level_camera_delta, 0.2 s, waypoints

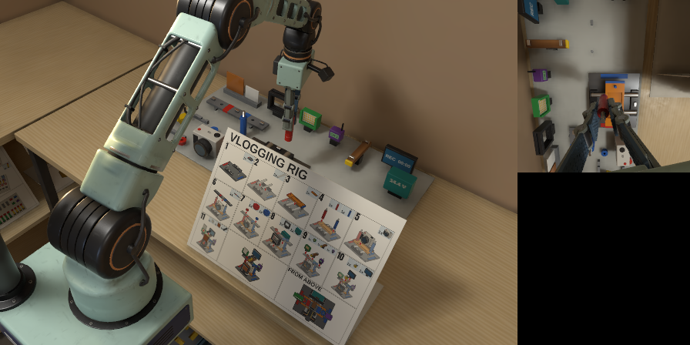R 116 732 972, 1 100 0, -37 0 -93, 18. Base. Camera 912, 3 69 73, 100 -5 0

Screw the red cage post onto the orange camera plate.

R475502507500452500482 B500500500
